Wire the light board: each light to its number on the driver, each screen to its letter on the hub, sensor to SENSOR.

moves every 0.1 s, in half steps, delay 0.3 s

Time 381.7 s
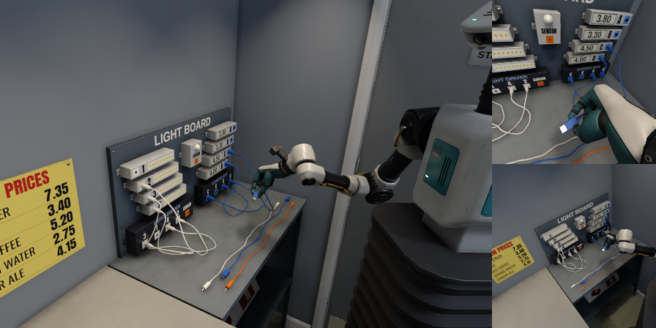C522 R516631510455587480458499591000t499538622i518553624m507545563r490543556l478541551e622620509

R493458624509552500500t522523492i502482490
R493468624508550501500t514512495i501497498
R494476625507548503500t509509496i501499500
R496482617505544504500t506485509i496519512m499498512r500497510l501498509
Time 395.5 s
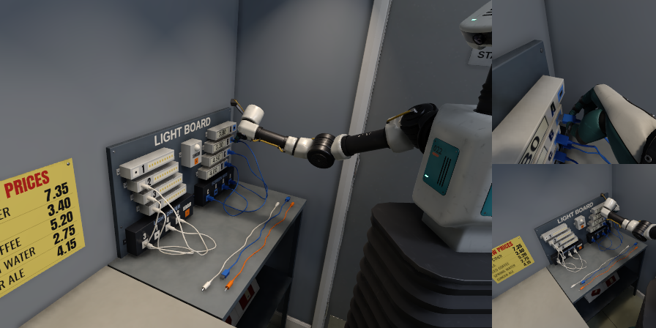C522 R494612595451582529547497588002t514535623i516559626m506545563r490543555l478542550e572591514

R479498497
R477498496
R476500496
R475500497t507533483i508463479
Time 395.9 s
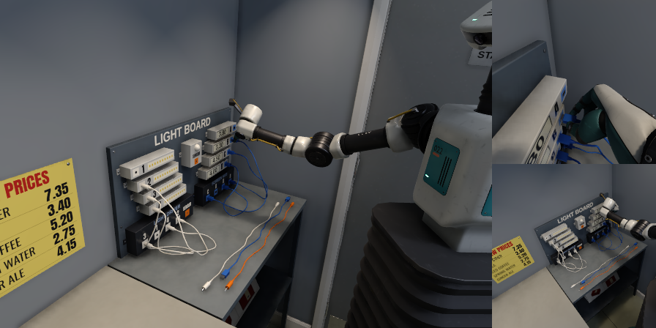C522 R493612595451582529547497588002t514536623i516560625m506545563r490543555l478542550e569589512

hold
R478500495
hold
hold
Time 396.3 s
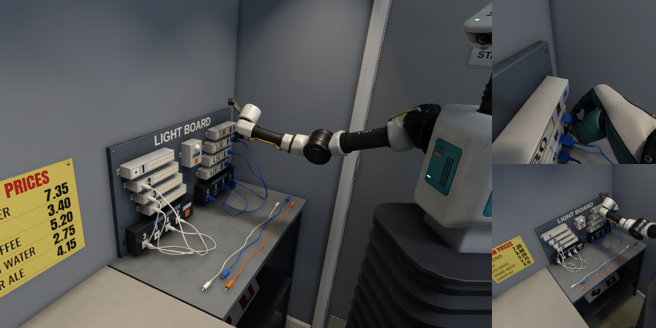C522 R492612595452583529548497588001t511537622i515560626m506545563r490543555l478542550e567587511

hold
hold
R493498490t505517494i504479492
R499498488t499500500i500499500
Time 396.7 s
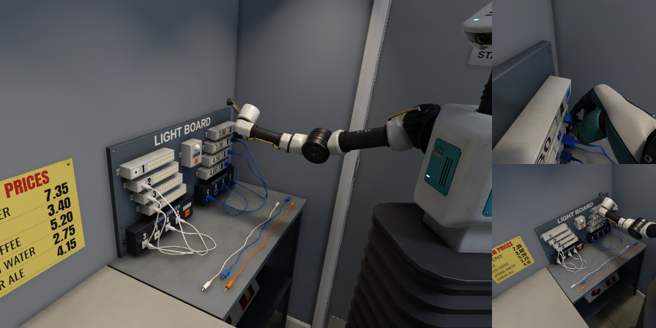C522 R491612596452582529548497588001t510538622i515561626m506545563r490543555l478542550e566586511

R500500489t500498500i500502500
R500498489t499496500i499503500
R504494491t501492501i500503499m500500502r500499502l500499502
R511488490t503493502m500498506r500496504
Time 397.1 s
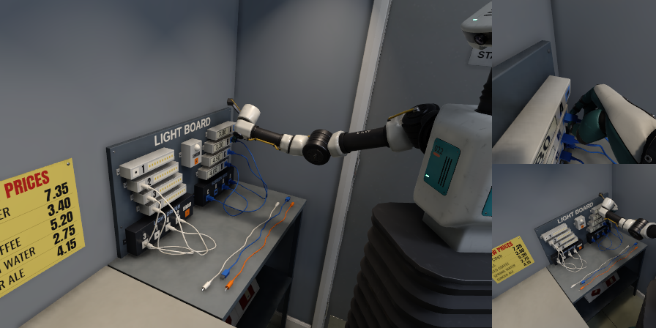C522 R491612595451582529547497588002t511537622i516563626m506545563r490543555l478542550e567588511

R523480488t503494501i500499498m500499504r500499505l500498503
R535470485t503497501i500497499m500499507r500499503l501498506
R544462480m500500505r500500506l501499503
R545462478m500500505
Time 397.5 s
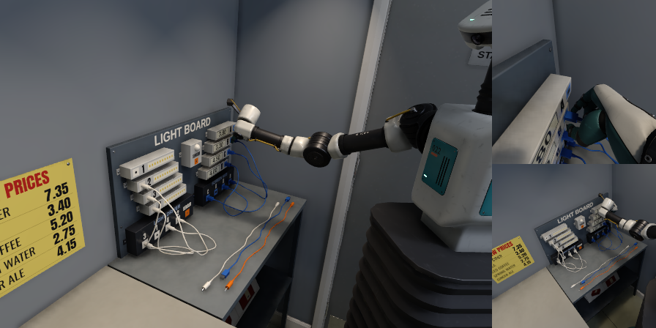C522 R491612594451582529546497589011t512531623i515569626m506545565r490542557l478542552e569590512

R532472483r500499505l500500502
Rm500500502r500500502l500500502
hold
Rl500500501
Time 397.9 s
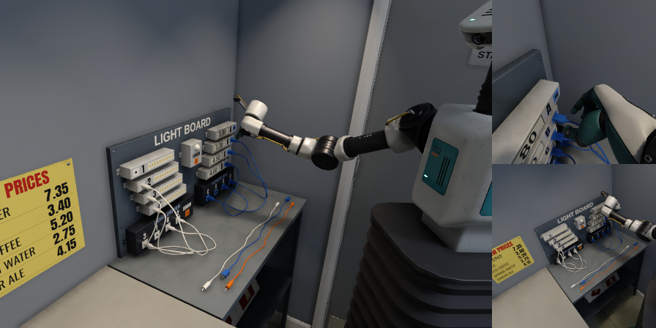C522 R498606591450582529546497589013t514527624i515567625m506543572r490540564l478540556e578594517

hold
hold
R524478485505496489500t501499500l501500501
R547464473511490476500
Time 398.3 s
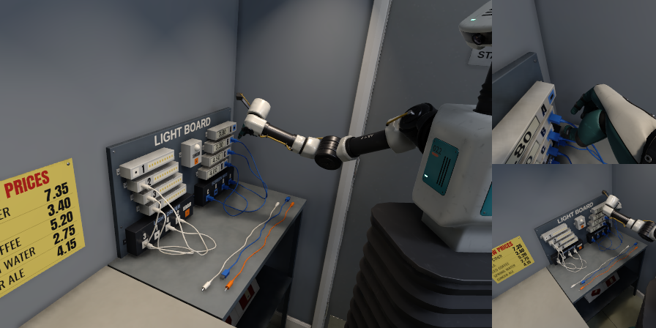C522 R500605590450582529546497589013t514527624i515567625m507543574r490540566l478540558e580594519

R567470464515482463500l501499501
R572496462516478455500
R571528464516474450500
R568552467515474447500
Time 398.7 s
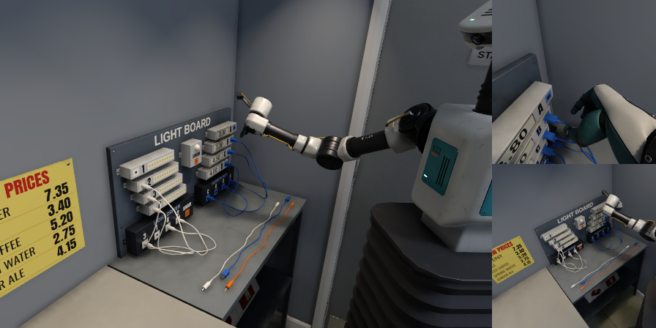C522 R504602588456584530544491590013t515527624i515567625m507543574r490540566l479540559e583595521

R563572471515472447500
R560580474514472449500
R559584481513470451500
R558584482511468450500
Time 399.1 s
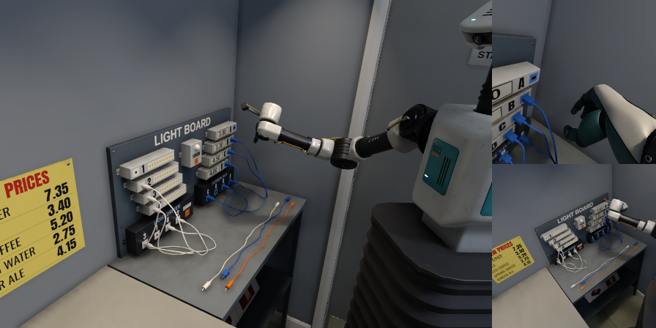C522 R518606581479592534522471593013t515527624i515567625m507543574r490540566l479539560e597597526

R558584489511466452500
R552580491510466454500
R551580494510464454500
R550578496510464454500
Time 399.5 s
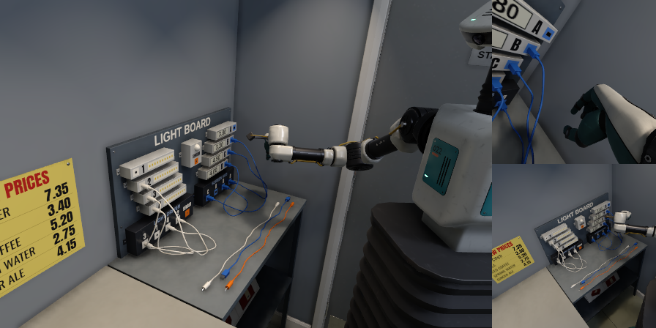C522 R530623577503591540491460591013t515527624i515567625m507543574r490540566l479539560e611600529

R549578498509462456500
R549574498509462456500
R548572495507462455500
R545568492506462457500
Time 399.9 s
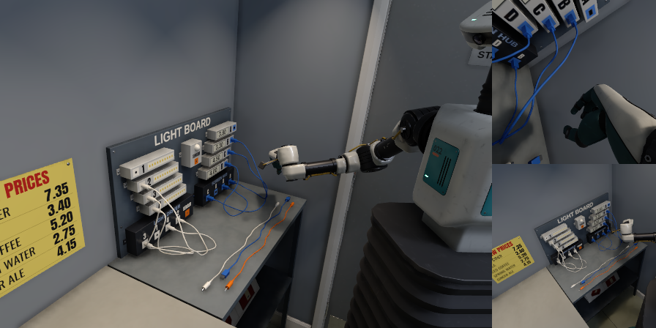C522 R541639577521585549457463582013t515527624i515567625m507543574r490540566l479539560e623601529

R540564485505460459500
R532556482505458460500
R517544477502464466500
R505530480501472474500
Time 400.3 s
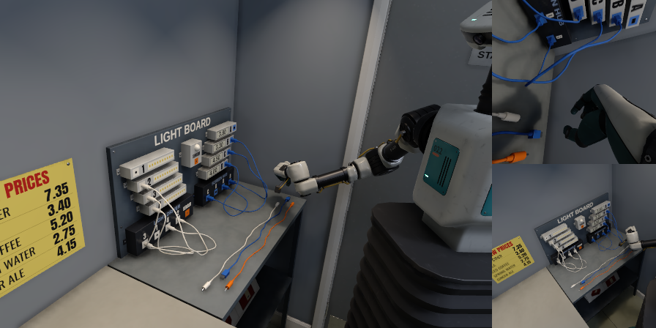C522 R551653576531574560429477566013t515527624i515567625m507543574r490540566l479539560e632602528

R498514486499484487500
hold
hold
hold
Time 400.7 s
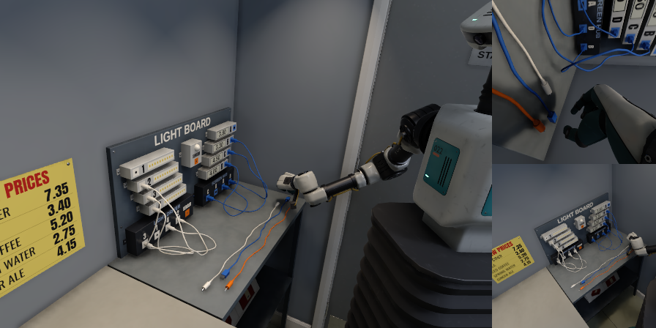C522 R555663573532565569411495546013t515527624i515567625m507543574r490540566l479539560e637605525

hold
hold
R495498498
hold
hold
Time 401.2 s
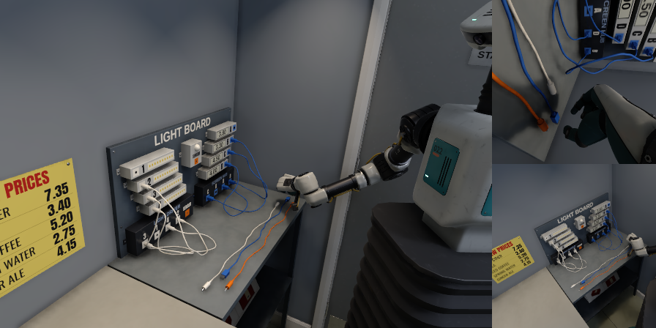C522 R555663573531565569410496543013t515527624i515567625m507543574r490540566l479539560e638604525

hold
R500516511503500499500
R502532521
R502542521
R501536513
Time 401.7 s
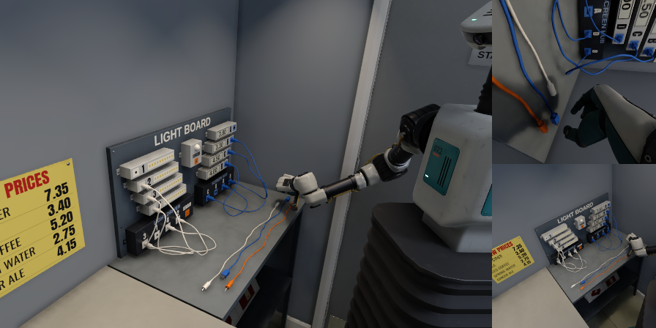C522 R555664573531565569410496543013t515527624i515567625m507543574r490540566l479539560e637605524

R500530504
R499520502
R500510500
R501504498501500498500
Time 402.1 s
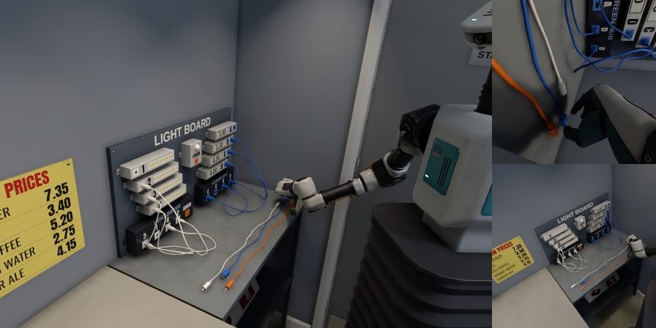C522 R555671577531564570410497544013t515527624i515567625m507543574r490540566l479539560e636610520

hold
hold
hold
Rt502504500i500496500
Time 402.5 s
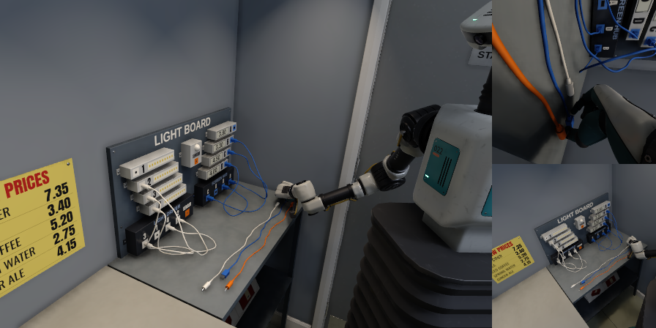C522 R555674577531564570410497543013t513527624i515567625m507543574r490540566l479539560e635612518

hold
hold
Rt502504500i501495500
Ri501495500
Rt502504500i501494500
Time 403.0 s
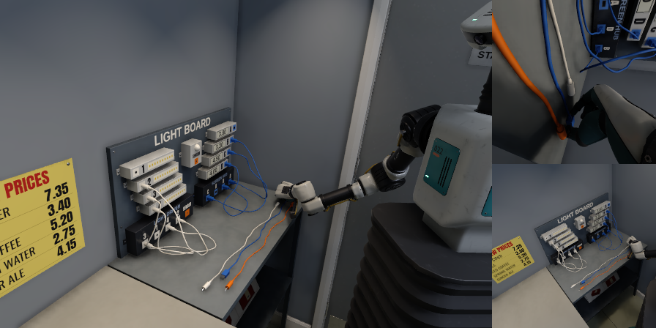C522 R555674577532564570410497543010t513529624i515565625m507543574r490540566l479539560e634612518

Rt502504500i501493499
Rt501504500i501492499
R501502498t501500500i500496499
Rt502507498i502490497m500500499r500500499l500500499
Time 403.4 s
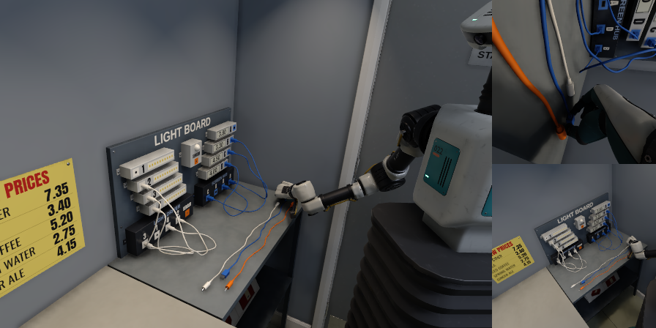C522 R555674577532563571410497543006t514532624i515562626m507543574r490540566l479539560e634612518

Rt503514495i503484494m500500497r500500497l500500497
Rt503519493i504480492
Rt503517494m500500497r500500497l501500497
Rt502517494i503480492m500500497r500500497l501501497
Rm500500497
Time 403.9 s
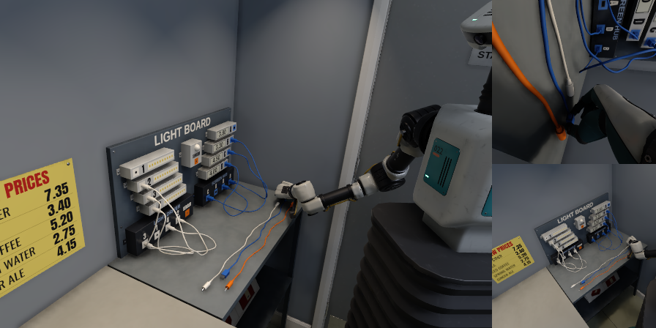C522 R555674577531563571410497543003t514534624i516560626m507544572r490540564l479539558e634612518

Rm500500497r500500497l500500498
R502498496t503517494m500500497r500500497l500500498
R502490496
R501478498m500500497r500501498l500501498
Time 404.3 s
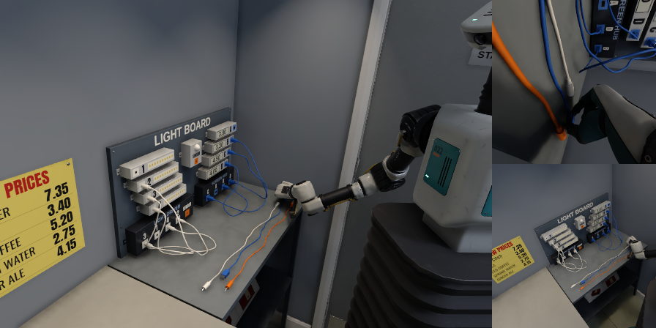C522 R555674577531563571410496543002t514534624i515560626m507544568r490540561l479540554e634612518

R499464497t502514495i503483494m500500497
R499464497t502509498i502489497r499501498
Rt501507498i501491497m500501498r499501499l500501499
hold
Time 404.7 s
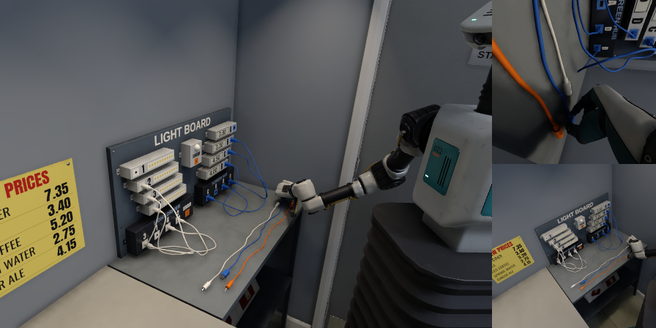C522 R555672577532564570410497543002t514534624i516559626m507544565r491541558l479540552e635611519

Rr500502499
hold
R500492496
R494472484505488498500
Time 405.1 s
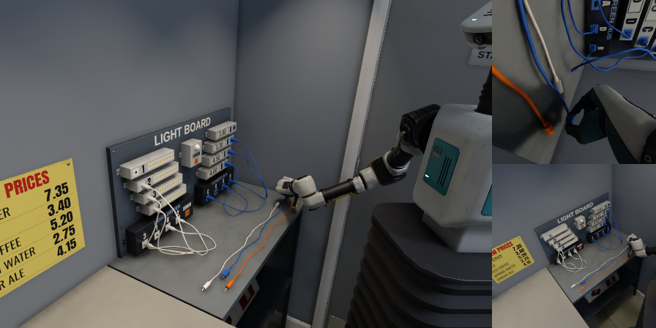C522 R555668577532564570410497543004t514533624i516559626m507545563r490541557l478541551e636608522

R488450468509476495500
R476436441512460492500
R468436415510452492500
R458452393506444492500t501509498
R451470384501442492500t502511497i502490497
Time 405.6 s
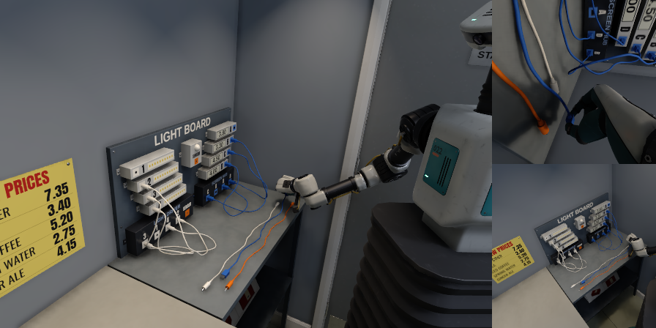C522 R554664575527561574407497537004t514533624i516559626m507545563r490543556l478541551e638605524

R449486385497442492500t502513496i502488496
R446496390494444493500t502515495i503486495
R447500397492442494500t502516494i503484494
R448504402492442494500t502518494i503482493
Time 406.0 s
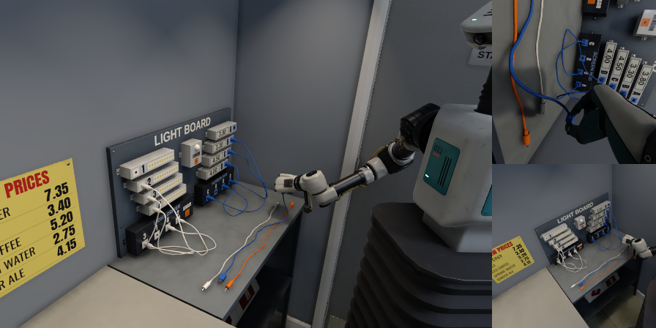C522 R545654556502557582400501502004t514533624i516559626m507545563r490543556l478541551e643599528

R453510409491442496500i502481493
R458520418490442498500
R466534430488442501500t503518494
R473542444489444504500
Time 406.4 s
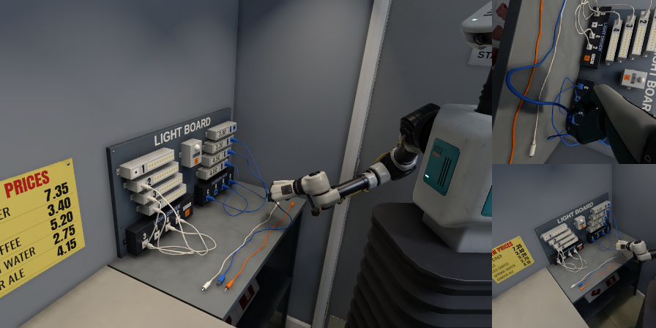C522 R534654536474560575407505464003t514534624i517559626m507545563r490543556l478541551e644604524

R478540466490456507500
R474532489492468507500
R463526514495482506500
R448524534498490504500t503513496i502487495
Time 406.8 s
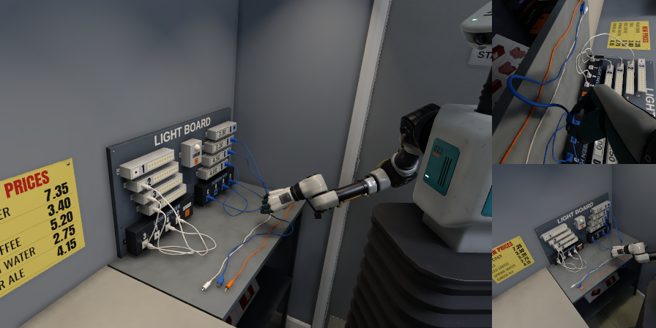C522 R527660522449564557427502431003t514534624i516559626m507545563r490543556l478541551e644608519

R439522543t503508498i501492497
R442520542t503510497i502490496
R456522530t502512496i502488496
R473524516t502514495i502486495
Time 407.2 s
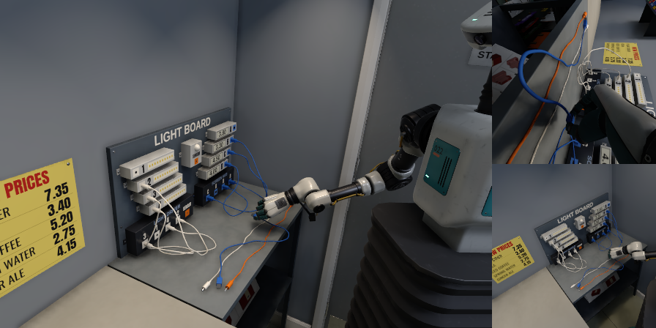C522 R519666523438563546439497421003t514534624i516559626m507545563r490543556l478541551e639611518

R488520508t502516495i502484495
R494512504500500500500t501510497i501489497
Rt501508498i501491498
hold
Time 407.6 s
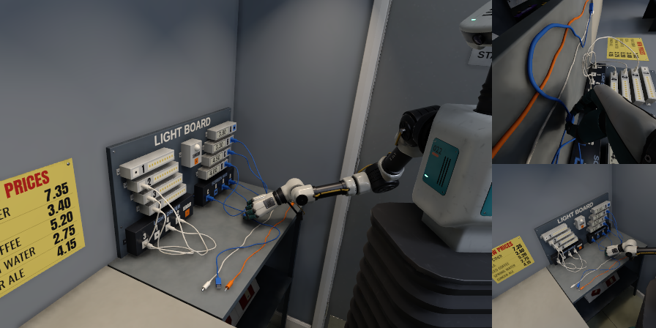C522 R510671530437564545439497421004t515534624i516559625m507545563r490543556l478541551e629614517

hold
Rt501504499i501495499
Rt500501500i500501500
Rt500498500i500502500
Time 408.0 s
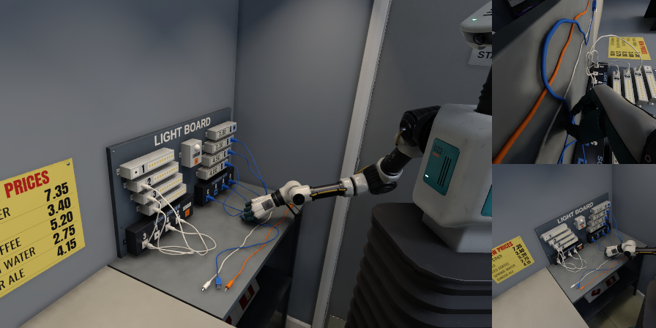C522 R509673531437564545439497421004t515533624i515560626m507545563r490543556l478541551e627615516

Rt500496500i499504500
Rt500493500i499508499m500500502r500499502l500499501
Rt500493500i499507499m500497504r500497503l501497503
Ri500504499m500500505r500498506l500498505
